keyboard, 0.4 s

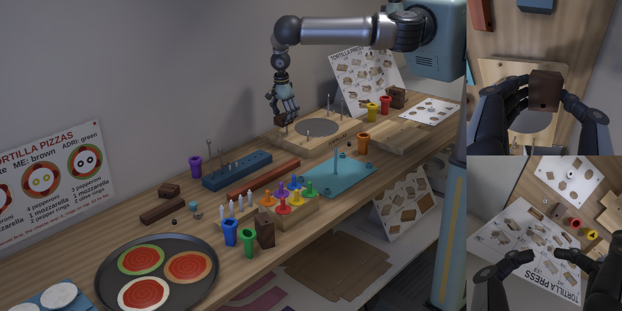R 666 628 2223, 0 100 0, -15 0 -99, 28, tips 0 -24 129, 23 102 129, 0 22 131, -23 103 129. L 141 823 1850, 2 100 -1, -67 2 74, 44, tips 0 32 144, 23 -30 147, 0 -30 147, -23 -30 147. Base. Camera 949, -4 47 88, 100 8 0

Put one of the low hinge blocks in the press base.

L> d1 f5 w2 x15
